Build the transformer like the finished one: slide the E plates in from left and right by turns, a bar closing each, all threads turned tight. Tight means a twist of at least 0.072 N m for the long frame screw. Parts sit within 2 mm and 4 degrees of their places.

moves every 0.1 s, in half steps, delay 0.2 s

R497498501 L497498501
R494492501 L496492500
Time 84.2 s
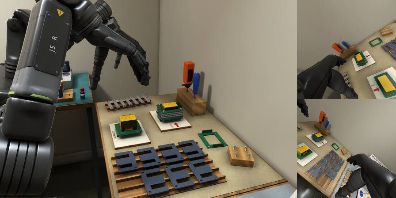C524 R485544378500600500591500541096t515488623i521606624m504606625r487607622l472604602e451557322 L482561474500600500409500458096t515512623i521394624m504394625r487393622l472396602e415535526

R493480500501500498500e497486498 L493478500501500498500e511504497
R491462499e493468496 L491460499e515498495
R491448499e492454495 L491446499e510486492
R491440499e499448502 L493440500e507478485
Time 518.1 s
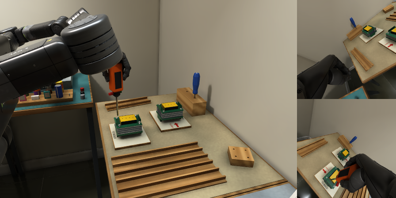C524 R470567450501600496585502552036t514521624i521571625m503572625r487572622l472568609e475519363 L429578519501600500405500469000t514459625i521449626m504448625r487449622l473447609e331546531

R512500477500522500500e497490498
R508502484500514500500
R504500490
hold
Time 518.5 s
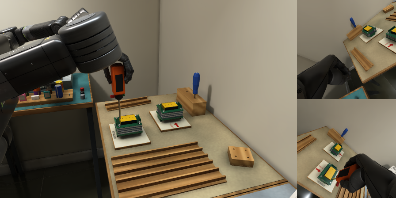C524 R474567444500600496594502533036t514521624i521571625m503572625r487572622l472568609e475518362 L429578519501600500405500469000t514459625i521449626m504448625r487449622l473447609e331546531

R499498497t502539486i499479494m501488497r501493498
hold
hold
hold
hold
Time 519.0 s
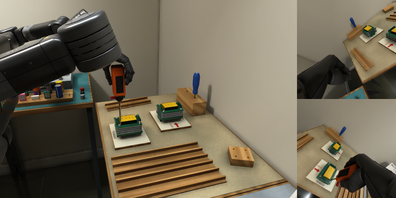C524 R474568443500600495595502531036t514521624i520571625m504572625r487572622l472568609e475518361 L429579519501600500405500469000t514459625i521449626m504448625r487449622l473447609e331546531

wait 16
Rt503539485
hold
hold
hold
hold
hold
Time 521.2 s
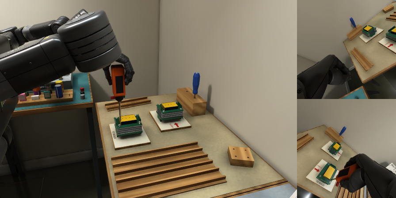C524 R474568443500600495595502531036t515521624i520571625m504572625r487572622l472568609e475518361 L429579519501600500405500469000t514459625i521449626m504448625r487449622l473447609e331546531

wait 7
R494506491
R489514488498500499500
R490516486
R495510492
R499506497
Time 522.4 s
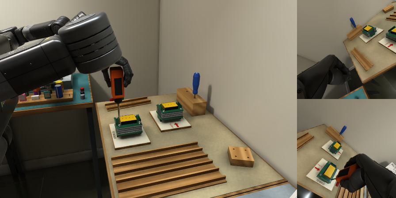C524 R473570442500600495595501531036t515521624i520571625m504572625r487572622l472568609e475518361 L429579519501600500405500469000t514459625i521449626m504448625r487449622l473447609e331546531

R498504499
R498504499
R499506497
R499508497
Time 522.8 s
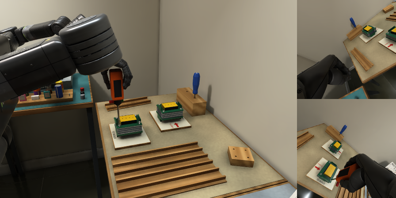C524 R472571441500600495595501531036t515521624i520571625m504572625r487572622l472568609e476519361 L429578519501600500405501469000t514459625i521449626m504448625r487449622l473447609e331546531

hold
hold
hold
hold
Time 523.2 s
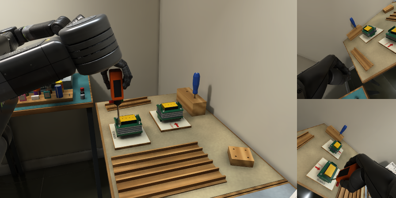C524 R472571441501600495595501531036t515521624i520571625m504572625r487572622l472568609e476519361 L429578519501600500405501469000t514459625i521449626m504448625r487449622l473447609e331546531

R500508496
Ri501478493r500494499
hold
hold
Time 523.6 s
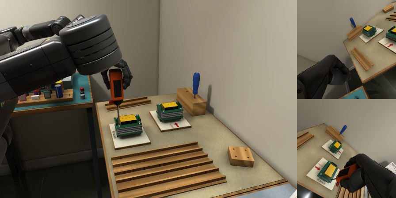C524 R472571441501600495595501531036t515521624i520571625m504572625r487572622l472568609e476519361 L429578519501600500405501469000t514459625i521449626m504448625r487449622l473447609e331546531

hold
R499508497
hold
hold
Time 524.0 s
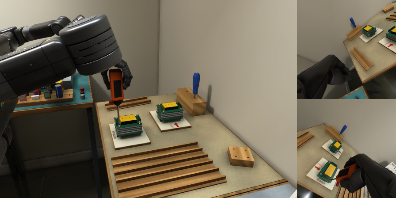C524 R472571441501600495595501531036t515521624i522571625m504572625r487572622l472568609e476519361 L429578519501600500405501469000t514459625i521449626m504448625r487449622l473447609e331546531

hold
R502508497
hold
R500510496
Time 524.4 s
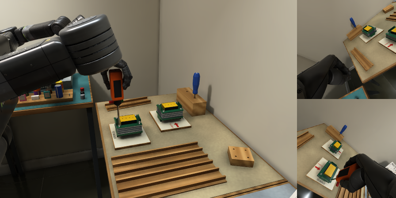C524 R472571441501600495595501531036t515521624i522571625m504572625r487572622l472568609e476519361 L429578519501600500405501469000t514459625i521449626m504448625r487449622l473447609e331546531

hold
hold
hold
hold
